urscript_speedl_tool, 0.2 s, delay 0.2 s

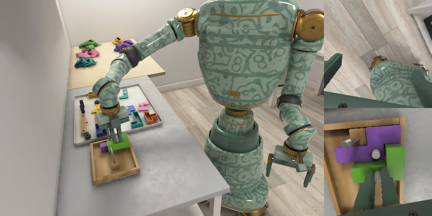R -212 536 704, 0 100 1, 89 -1 45, 11. L 401 664 583, 0 100 0, -89 0 46, 110. Base. Camera 1373, -4 51 86, 100 7 0

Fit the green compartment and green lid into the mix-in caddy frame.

speedl(in_tool([0.004, 0.002, 0.015, 0.00, 0.00, 0.00]), a=5) # right
rq_move(254) # right
speedl(in_tool([0.000, 0.000, 0.000, 0.00, 0.00, 0.00]), a=5) # left
rq_move(0) # left
set_base([0.000, 0.000, 0.00])
